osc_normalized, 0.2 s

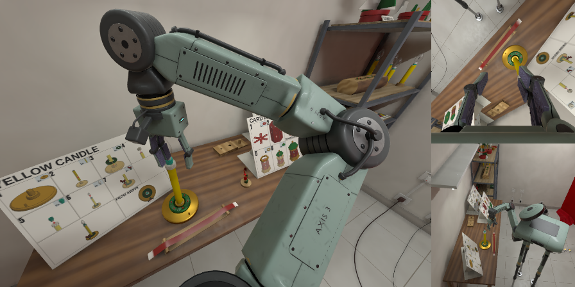R 515 100 1095, 6 -5 -100, 30 95 -3, 60. Base. Camera 244 0 1343, 81 0 -59, 0 -100 0

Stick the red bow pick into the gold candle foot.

[0.068, -0.213, -0.097, -0.006, -0.060, 0.033, -0.01, 0.000, 0.000, 0.000]
